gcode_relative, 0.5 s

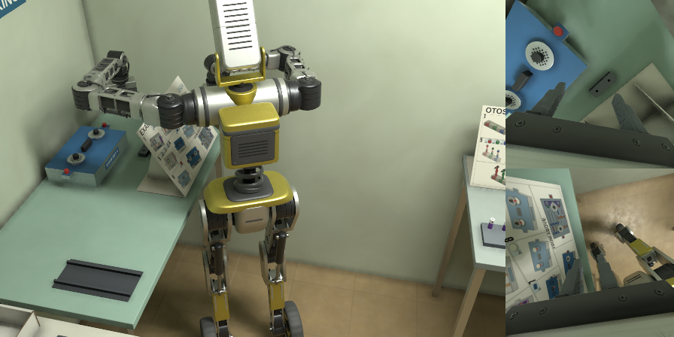R 301 40 1021, 0 0 -100, -40 -92 0, 26. L 472 379 1004, 0 1 -100, 8 -100 -1, 80. Base. Camera -1438 293 2105, 78 -17 -61, -23 -97 -1

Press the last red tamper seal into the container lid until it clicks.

M2
